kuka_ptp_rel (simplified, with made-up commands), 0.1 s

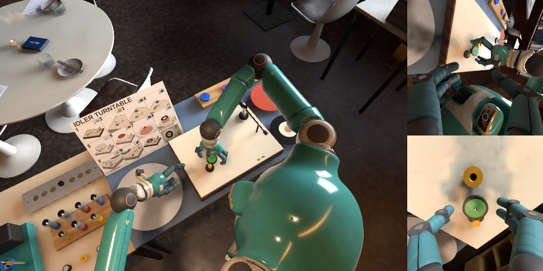R joints 99 56 -86 125 -90 77 71, 355 -109 106, -1 -1 -100, -95 -31 1, 79, tips 0 -48 146, 12 47 147, -12 47 147. L joints 78 73 -55 116 -53 57 -48, 390 64 247, -13 -75 -64, -11 -64 76, 58, tips 0 39 146, 12 -37 147, -12 -37 147. Torso joints 465. Base. Camera 115 251 1063, 30 -40 -87, -84 -54 -4

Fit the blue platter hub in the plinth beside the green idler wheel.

R: PTP_REL {A1 0.17, A2 0.10, A3 0.15, A4 0.07, A5 0.27, A6 0.13, A7 -0.03}
R: GRIP(79.8)
